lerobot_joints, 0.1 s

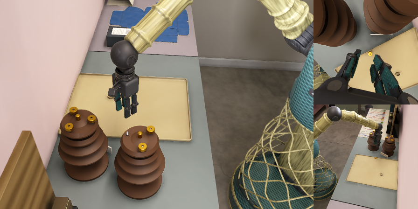R joints 134 13 9 80 -18 -57 -6, 876 -287 1013, 0 0 -100, 23 -97 0, 37. Torso joints 602. Base. Camera 1189 420 1765, -39 -62 -69, -87 49 5
{"j1.pos": 134.4, "j2.pos": 12.6, "j3.pos": 8.8, "j4.pos": 79.8, "j5.pos": -18.2, "j6.pos": -56.6, "j7.pos": -5.9, "grip.pos": 33, "t1.pos": 602.3, "forward.pos": 0.0, "left.pos": 0.0, "turn_left.pos": 0.0}

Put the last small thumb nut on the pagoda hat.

{"j1.pos": 132.1, "j2.pos": 14.6, "j3.pos": 8.5, "j4.pos": 81.4, "j5.pos": -20.4, "j6.pos": -52.8, "j7.pos": -10.4, "grip.pos": 33, "t1.pos": 602.3, "forward.pos": 0.0, "left.pos": 0.0, "turn_left.pos": 0.0}
